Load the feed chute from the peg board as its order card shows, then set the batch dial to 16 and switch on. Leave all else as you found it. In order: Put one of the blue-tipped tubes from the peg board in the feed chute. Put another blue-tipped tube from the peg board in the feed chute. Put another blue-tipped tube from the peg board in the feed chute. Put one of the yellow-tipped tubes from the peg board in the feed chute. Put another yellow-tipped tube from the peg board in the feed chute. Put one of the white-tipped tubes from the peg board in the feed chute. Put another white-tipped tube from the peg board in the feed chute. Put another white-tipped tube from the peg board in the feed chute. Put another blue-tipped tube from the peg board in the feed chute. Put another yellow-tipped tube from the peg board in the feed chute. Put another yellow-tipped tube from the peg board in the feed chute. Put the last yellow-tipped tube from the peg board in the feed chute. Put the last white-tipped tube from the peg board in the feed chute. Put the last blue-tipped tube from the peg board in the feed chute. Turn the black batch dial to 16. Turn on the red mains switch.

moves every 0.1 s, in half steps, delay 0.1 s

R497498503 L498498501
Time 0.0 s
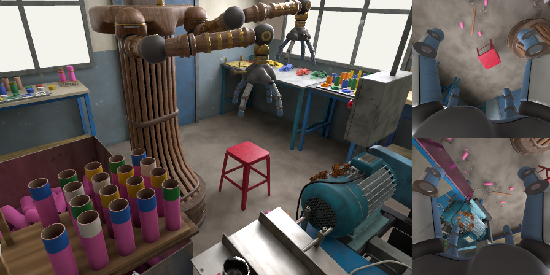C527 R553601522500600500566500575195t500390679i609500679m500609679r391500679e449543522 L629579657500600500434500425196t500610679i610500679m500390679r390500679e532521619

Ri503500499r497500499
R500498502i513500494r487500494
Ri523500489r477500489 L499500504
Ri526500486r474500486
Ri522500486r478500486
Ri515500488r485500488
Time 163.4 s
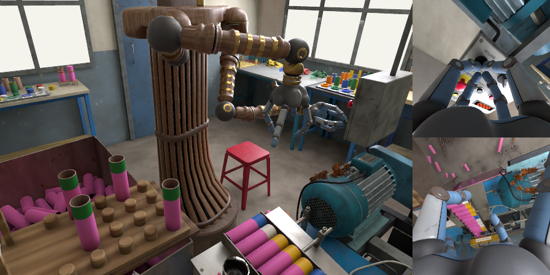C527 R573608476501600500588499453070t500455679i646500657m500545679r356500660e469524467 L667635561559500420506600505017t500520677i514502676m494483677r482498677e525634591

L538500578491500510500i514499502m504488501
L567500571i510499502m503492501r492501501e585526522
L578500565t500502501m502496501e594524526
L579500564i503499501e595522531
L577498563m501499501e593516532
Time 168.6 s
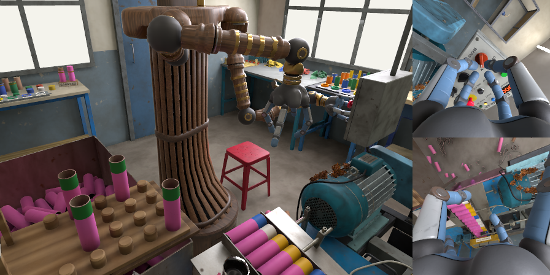C527 R573608476501600500588499453070t500455679i646500657m500545679r356500660e469524467 L703634595560500420580492559027t500525678i523498677m501478677r477503677e561661640

L462500550494500509500i503501501r496498501
L472500536495502505500
L486500521i501501500m500499500
L496500507m500499500
L500500502500500500500
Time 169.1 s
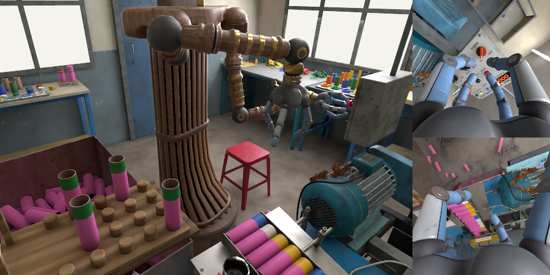C527 R573608476501600500588499453070t500455679i646500657m500545679r356500660e469524467 L694635607559500419581500559041t500530679i530499679m500470679r469500679e553665654

hold
L498498501
hold
hold
hold
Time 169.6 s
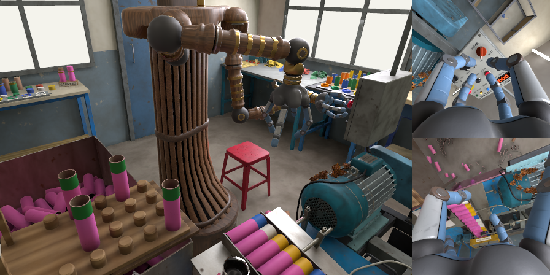C527 R573608476501600500588499453070t500455679i646500657m500545679r356500660e469524467 L694635607559500419581500559041t500530679i530500679m500470679r469500679e553665654

hold
hold
hold
hold
hold
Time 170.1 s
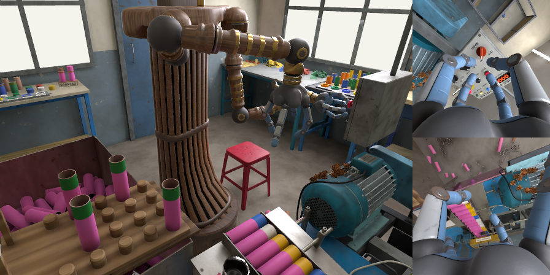C527 R573608476501600500588499453070t500455679i646500657m500545679r356500660e469524467 L694635607559500419581500559041t500530679i530500679m500470679r469500679e553665654

done
